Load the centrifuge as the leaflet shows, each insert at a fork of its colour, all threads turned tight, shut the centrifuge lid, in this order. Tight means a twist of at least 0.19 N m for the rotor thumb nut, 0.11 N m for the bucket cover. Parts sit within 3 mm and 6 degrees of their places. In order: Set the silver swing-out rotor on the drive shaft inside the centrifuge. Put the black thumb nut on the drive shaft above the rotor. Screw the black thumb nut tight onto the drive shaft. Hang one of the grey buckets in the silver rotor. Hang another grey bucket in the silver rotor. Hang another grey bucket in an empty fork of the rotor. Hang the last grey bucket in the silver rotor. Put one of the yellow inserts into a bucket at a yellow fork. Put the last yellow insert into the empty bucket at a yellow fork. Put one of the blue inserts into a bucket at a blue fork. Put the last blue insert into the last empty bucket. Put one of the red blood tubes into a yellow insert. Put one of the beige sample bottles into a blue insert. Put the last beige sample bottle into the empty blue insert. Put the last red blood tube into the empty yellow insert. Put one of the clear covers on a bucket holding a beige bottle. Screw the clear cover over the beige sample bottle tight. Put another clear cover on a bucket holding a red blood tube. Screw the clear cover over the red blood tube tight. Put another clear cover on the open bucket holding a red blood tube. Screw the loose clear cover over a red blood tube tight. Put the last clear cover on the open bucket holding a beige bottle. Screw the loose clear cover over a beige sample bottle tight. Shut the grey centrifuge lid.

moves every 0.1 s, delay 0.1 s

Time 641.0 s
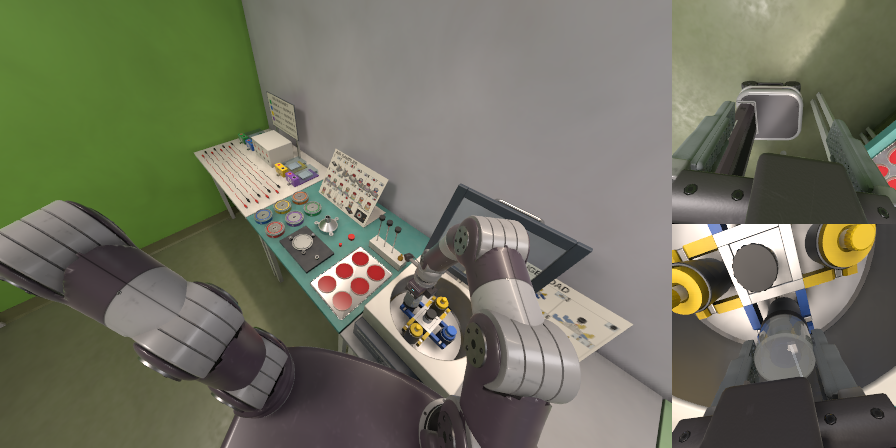C548 R572694340500600500412500453053e567576308 L397670299500600500542500591094e427551286

R501499499500527500500
hold
hold
R500499499500496500500
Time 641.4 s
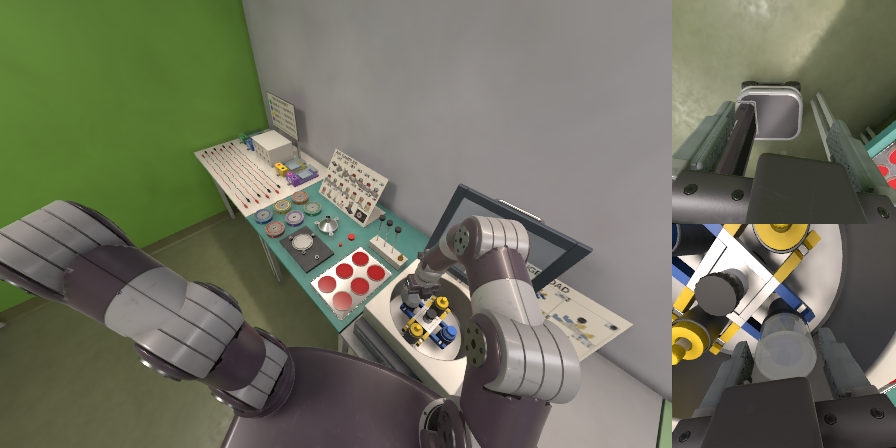C548 R572694340500600500400500493067e567576308 L397670299500600500542500591094e427551286

R500499499501479500500
R501499499501461500500
R501500498500452500500
R500500498500449500500
